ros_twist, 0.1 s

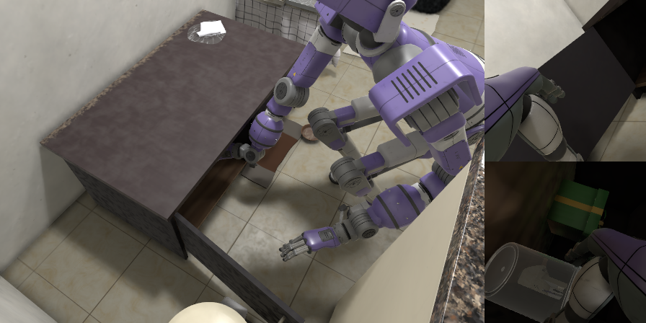R 587 -295 162, 24 -91 -34, 96 26 -1, 86, tips 15 -2 124, 21 103 125, 4 96 125, -13 97 121. L 412 268 257, 54 6 -84, -84 1 -54, 96, tips 15 12 123, 21 -106 124, 4 -106 125, -12 -107 121. Camera 673 608 1295, -14 -57 -81, -97 24 0

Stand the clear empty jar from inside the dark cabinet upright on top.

right_twist: {linear: {x: -0.009, y: 0.012, z: 0.000}, angular: {x: 0.00, y: 0.00, z: 0.00}}
right_gripper: {position: 0.066}
right_thumb: {thumb_x: 0.010, thumb_y: 0.088, thumb_z: -0.010}
right_index: {index_x: 0.000, index_y: -0.053, index_z: 0.005}
right_middle: {middle_x: -0.001, middle_y: -0.024, middle_z: 0.000}
right_ring: {ring_x: -0.001, ring_y: -0.013, ring_z: 0.009}
left_twist: {linear: {x: 0.000, y: 0.000, z: 0.000}, angular: {x: 0.00, y: 0.00, z: 0.00}}
left_gripper: {position: 0.096}
left_thumb: {thumb_x: 0.000, thumb_y: 0.000, thumb_z: 0.000}
left_index: {index_x: 0.000, index_y: 0.000, index_z: 0.000}
left_middle: {middle_x: 0.000, middle_y: 0.000, middle_z: 0.000}
left_ring: {ring_x: 0.000, ring_y: 0.000, ring_z: 0.000}
